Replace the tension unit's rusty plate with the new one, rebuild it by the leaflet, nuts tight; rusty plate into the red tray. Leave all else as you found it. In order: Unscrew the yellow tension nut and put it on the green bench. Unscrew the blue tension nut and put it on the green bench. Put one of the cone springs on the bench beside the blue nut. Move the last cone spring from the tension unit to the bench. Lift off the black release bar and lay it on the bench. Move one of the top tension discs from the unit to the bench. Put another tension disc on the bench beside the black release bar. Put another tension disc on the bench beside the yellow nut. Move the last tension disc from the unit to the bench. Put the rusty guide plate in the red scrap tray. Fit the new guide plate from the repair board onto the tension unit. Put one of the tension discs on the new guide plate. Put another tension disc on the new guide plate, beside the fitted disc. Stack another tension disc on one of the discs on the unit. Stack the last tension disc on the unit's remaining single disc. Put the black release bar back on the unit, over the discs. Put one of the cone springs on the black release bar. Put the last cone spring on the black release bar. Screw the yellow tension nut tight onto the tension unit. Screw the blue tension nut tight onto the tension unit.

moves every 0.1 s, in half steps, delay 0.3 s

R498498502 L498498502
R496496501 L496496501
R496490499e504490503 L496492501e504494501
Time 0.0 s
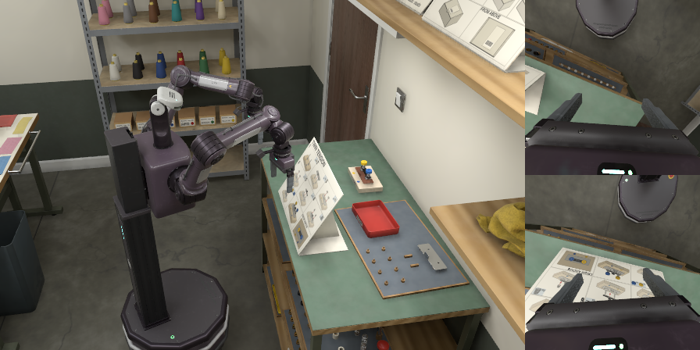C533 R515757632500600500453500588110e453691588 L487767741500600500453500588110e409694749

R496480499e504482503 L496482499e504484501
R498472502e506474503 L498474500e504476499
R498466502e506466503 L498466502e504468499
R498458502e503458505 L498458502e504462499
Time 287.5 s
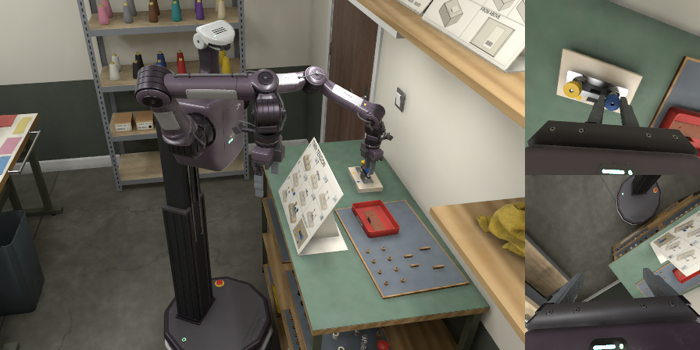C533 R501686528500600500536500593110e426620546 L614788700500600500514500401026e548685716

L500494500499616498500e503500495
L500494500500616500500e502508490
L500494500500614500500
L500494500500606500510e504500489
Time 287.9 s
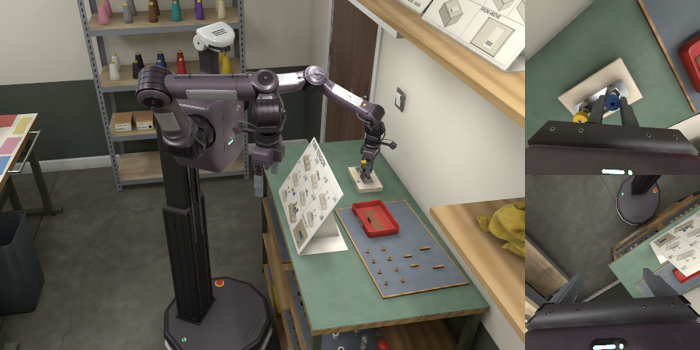C533 R501685528500600500536500593110e427620546 L614788700500600500432500426026e548685716

L500492500500566500507
L500492500499524498500
hold
hold
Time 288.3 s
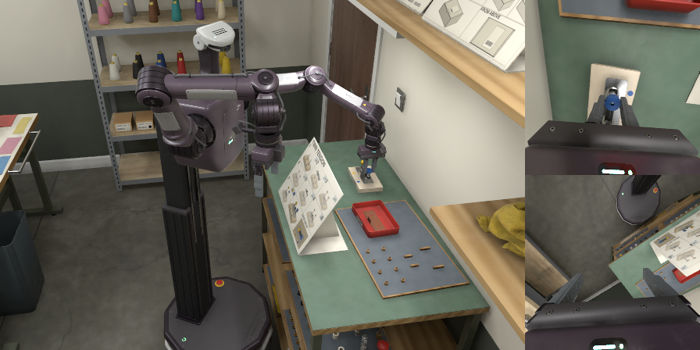C533 R501686528500600500536500593110e427621546 L614788700500600500401500489026e548685715

hold
hold
hold
L496500501
hold
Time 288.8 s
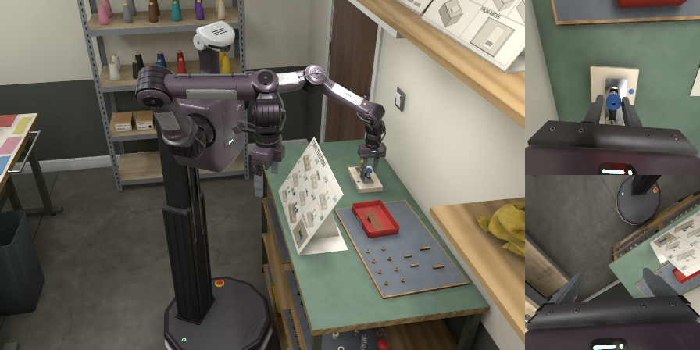C533 R501686528500600500536500593110e427621546 L615787700500600500400500491033e548684716

L494500502
hold
hold
hold
L496498498500450500500
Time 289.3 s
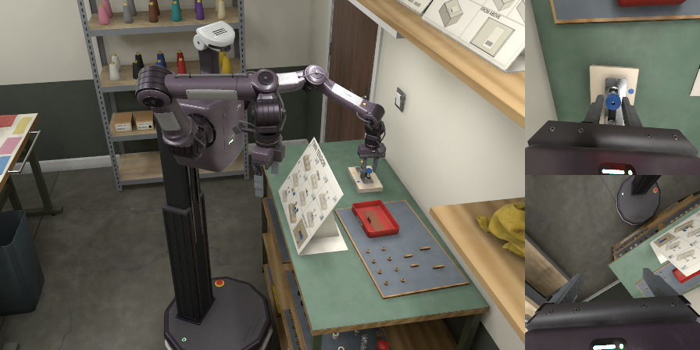C533 R501686528500600500536500593110e427621546 L614788700500600500400500491033e548684716

L496498498500402500500
L496498501500386500500
L497498503500384500500
L497498500500384500500
L497498500500384500500
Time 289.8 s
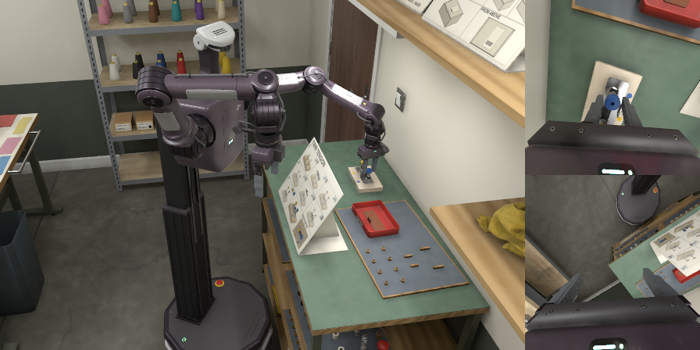C533 R501686528500600500536500593110e427621546 L614788700500600500416500446033e547688717

L496498498500386500500
L496498501500386500500
L496498501500384500500
L497498500500384500500
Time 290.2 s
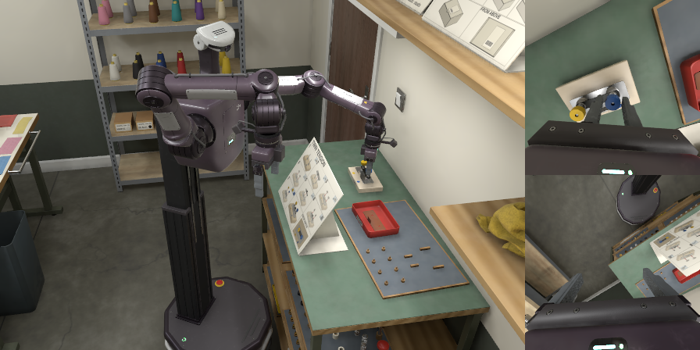C533 R501686528500600500536500593110e427621546 L614788700500600500478500403033e547691717

L496498498500384500500
L496498498500386500500
L497496500500386500500
L494498499500384500500
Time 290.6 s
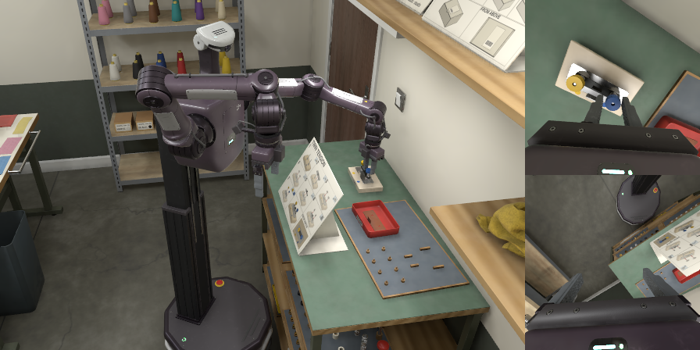C533 R501686528500600500536500593110e427621546 L614788700500600500561500421033e546695718

L494498499500384500500
L497498500500386500500
L497498500500384500500
L496498498500384500500e504504486
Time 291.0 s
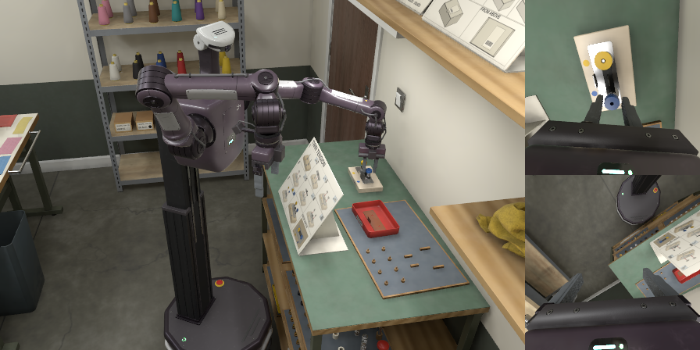C533 R501686528500600500536500593110e427621546 L614788700500600500600500508033e545699718

L494498499500386500500
L496496498500386500500
L494498499500384500500
L497498500500384500500
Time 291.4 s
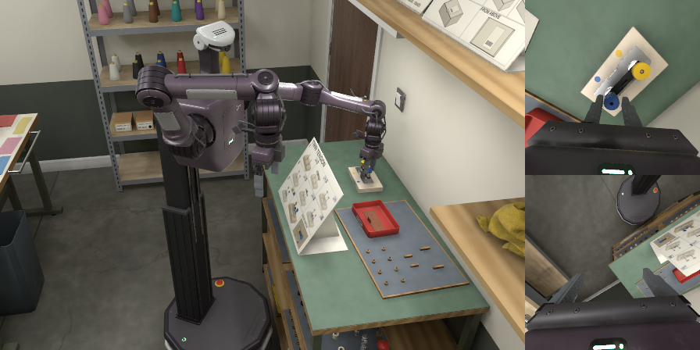C533 R501686528500600500536500593110e426620546 L614788700500600500566500575033e545700717

L497498500500384500500
L494498499500394500488
L496498501500434500500
L497498500500476500500
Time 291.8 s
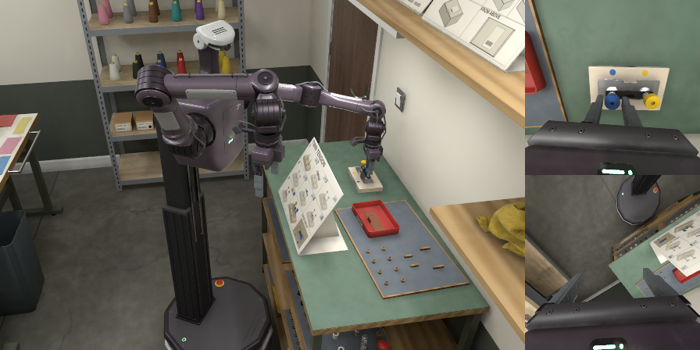C533 R501686528500600500536500593110e426620546 L614787700500600500473500596033e545703717

hold
hold
hold
L496498501500510500500
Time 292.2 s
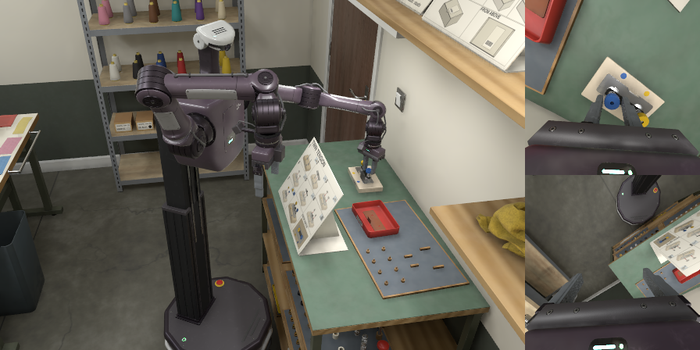C533 R501686528500600500536500593110e426620546 L614788700500600500436500577028e544704716

L496498501500550500494
L496498501500592500500
L496498501500612500500
L496498501500614500500
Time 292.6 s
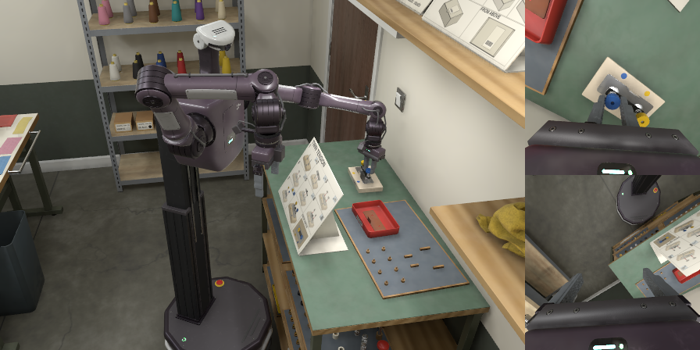C533 R501686528500600500536500593110e426620546 L614788700499600500443500582027e545703716

L496498501500616500500
L496498501500616500500
L496498501500616500500
L496498501500616500500e505484496
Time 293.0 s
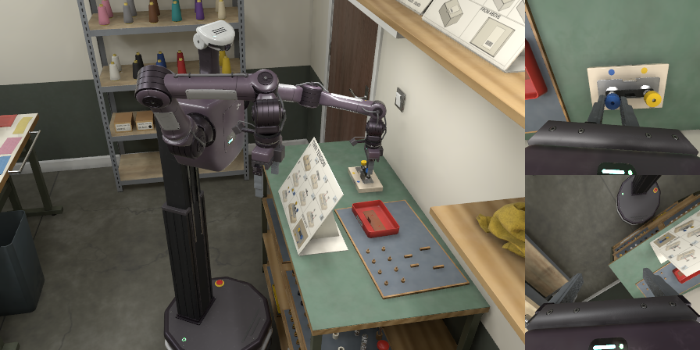C533 R501686528500600500536500593110e426620546 L614788700500600500523500597027e545702716

L497498503500616500500
L497498503500614500500
L497498503500614500500
L497498503500616500500
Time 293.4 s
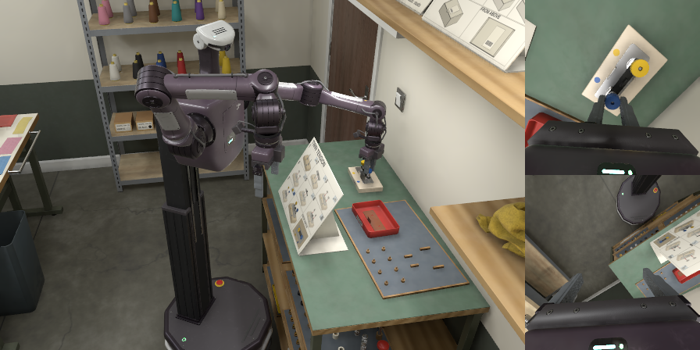C533 R501686527500600500536500593110e426620546 L614788700500600500585500553027e545699717

L497498503500616500500
L497498503500614500500
L498498504500616500500
L500498503500616500500
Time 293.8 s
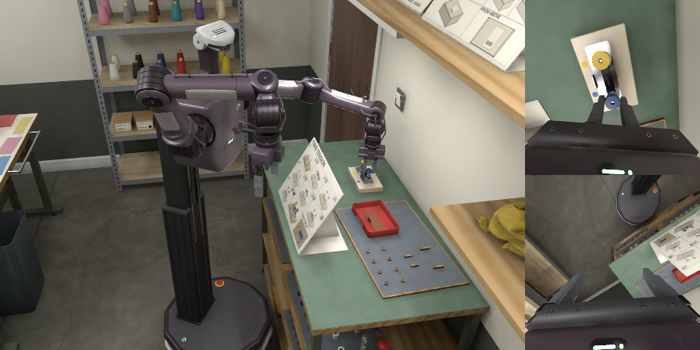C533 R501686527500600500536500593110e426620546 L614788700500600500595500468026e546697718

L500498503500616500500e506480485
L500498503502614499500
L498498501502614499500
L498498501500616500500
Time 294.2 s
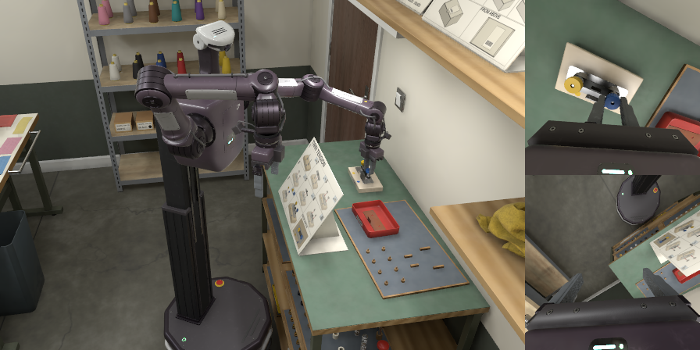C533 R501686527500600500536500593110e426620546 L614788700500600500525500403026e546693717

L498498501500616500500
L500498500500616500500
L500498500500616500500
L497498500499608498510
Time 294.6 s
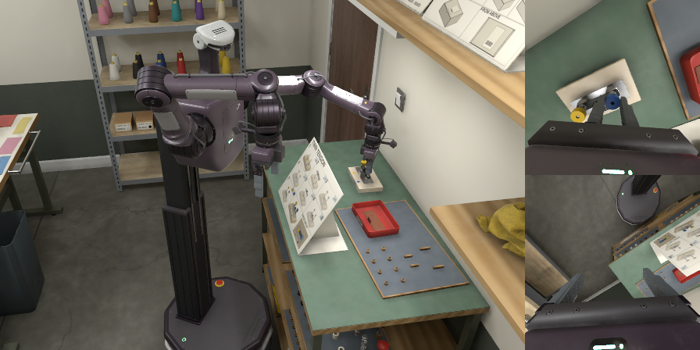C533 R501686528500600500536500593110e426620546 L614788700500600500451500413026e547690717

L497498500499566498507
L497498500500522500500
hold
hold
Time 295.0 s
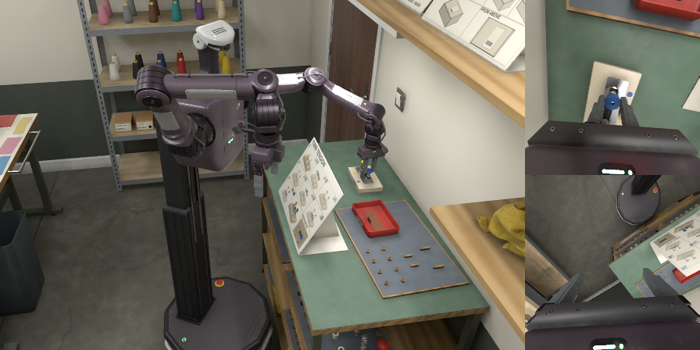C533 R501686528500600500536500593110e426620546 L614788700500600500402500481026e547686716

hold
hold
hold
hold
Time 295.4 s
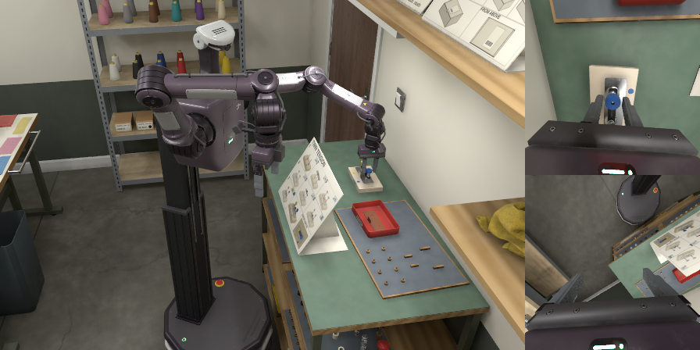C533 R501686528500600500536500593110e426620546 L614788700500600500400500491033e548686716

hold
L497496500
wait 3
L497498500500452500500
L497498500500402500500
L496498501500386500500
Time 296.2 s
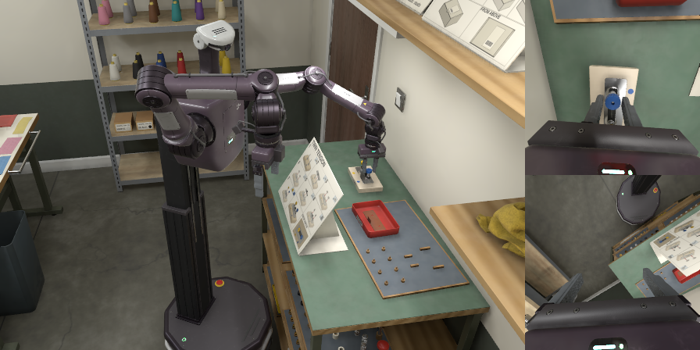C533 R501686528500600500536500593110e426620546 L614787700500600500400500491033e548685716

L496498501500384500500
L497498500500384500500
L496498498500386500500
L496498498502386499500
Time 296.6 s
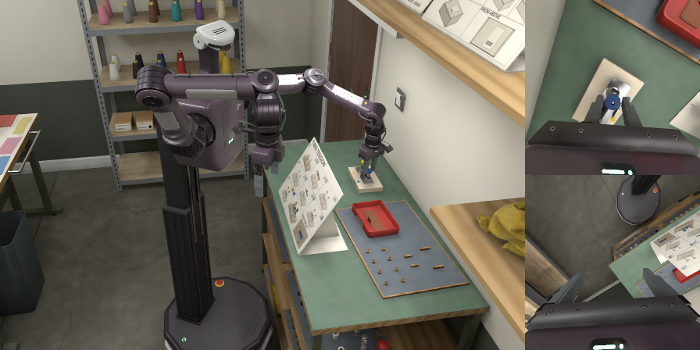C533 R501686528500600500536500593110e426620546 L614787700500600500422500437033e547688716

L496498501502384499500
L497498500500384500500
L497498500500384500500
L496498498500384500500
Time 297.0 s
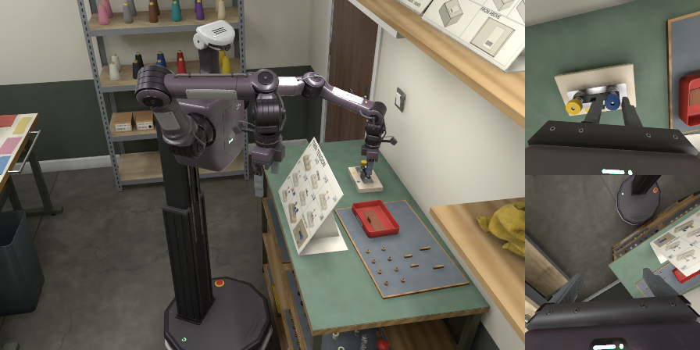C533 R501686528500600500536500593110e426620546 L614787700500600500499500400033e547692717

L494498499500386500500
L496498501500386500500e501508492
L496498501500384500500
L499496498500384500500
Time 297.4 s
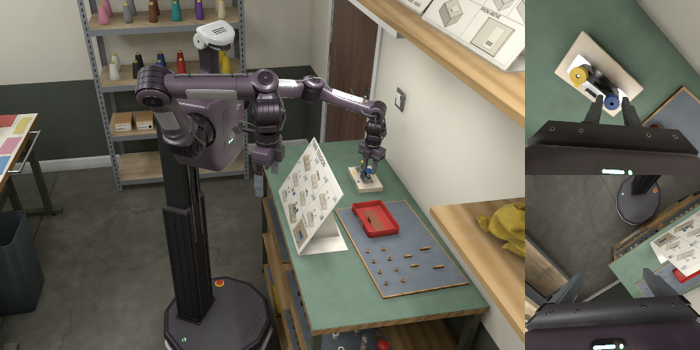C533 R501686528500600500536500593110e426620546 L614787700500600500577500436033e546696717

L496498498500384500500
L494500499500384500500
L496498501500386500500
L496498498500386500500
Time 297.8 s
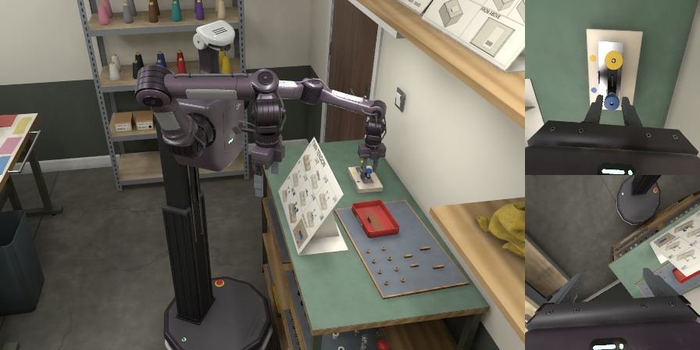C533 R501686528500600500536500593110e426620546 L614787700500600500598500519033e546698717

L496498498500384500500
L496498501500384500500
L496498501500384500500
L494498499500384500500
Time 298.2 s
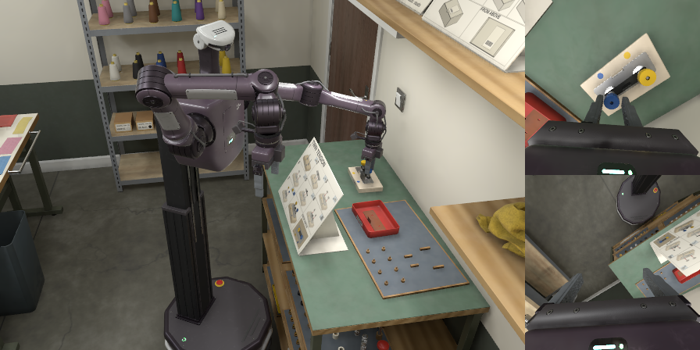C533 R501686528500600500536500593110e426620546 L614787700500600500548500588033e545701717

L496498498500394500488
L497498500500434500500
hold
hold
